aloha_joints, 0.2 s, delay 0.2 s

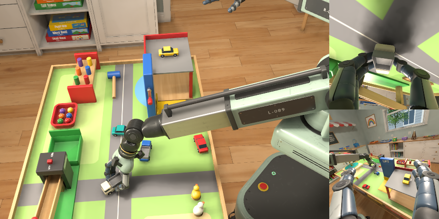R joints 14 87 95 83 -91 5, 602 -61 1015, 22 97 -13, 96 -24 -13, 126, tips 0 -75 146, 12 74 147, -12 74 147. L joints 39 71 174 -16 -49 -44, 529 616 653, 17 39 -90, -96 25 -7, 33, tips 0 25 145, 12 -26 146, -12 -24 146. Torso joints 563. Camera -73 957 1681, 49 -50 -71, -74 -67 -4
[0.673, 1.231, 0.174, -0.274, -0.857, -0.775, 0.26, 0.000, 0.025, 0.145, 0.012, -0.026, 0.146, -0.012, -0.024, 0.146, 0.251, 1.521, 0.095, 1.443, -1.593, 0.081, 1.00, 0.000, -0.075, 0.146, 0.012, 0.074, 0.147, -0.012, 0.074, 0.147, 0.563]

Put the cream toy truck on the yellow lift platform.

[0.622, 1.297, 0.124, -0.265, -0.923, -0.782, 0.14, 0.000, 0.007, 0.139, 0.012, -0.010, 0.141, -0.012, -0.010, 0.141, 0.251, 1.521, 0.095, 1.443, -1.593, 0.081, 1.00, 0.000, -0.075, 0.146, 0.012, 0.074, 0.147, -0.012, 0.074, 0.147, 0.563]
